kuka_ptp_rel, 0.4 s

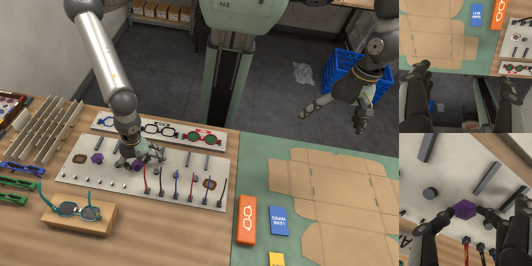R joints 85 37 -115 82 -61 0 8, 561 -268 25, 0 1 -100, -61 79 1, 39, tips 0 -30 145, 23 93 137, 0 27 147, -23 93 137. L joints 137 46 -131 113 -75 27 -121, 486 290 327, 0 0 -100, 0 -100 0, 126, tips 0 76 145, 23 -74 147, 0 -74 147, -23 -74 147. Torso joints 781. Base. Camera 991 -34 815, -61 -4 -79, -16 98 8

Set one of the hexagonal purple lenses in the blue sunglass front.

R: PTP_REL {A1 2.78, A2 4.28, A3 -0.01, A4 6.68, A5 -1.81, A6 -0.87, A7 -2.71}
R: GRIP(24.1)
R: SET_index({index_x 0.0, index_y -2.0, index_z 0.9})
R: SET_ring({ring_x 0.0, ring_y -2.9, ring_z 1.9})
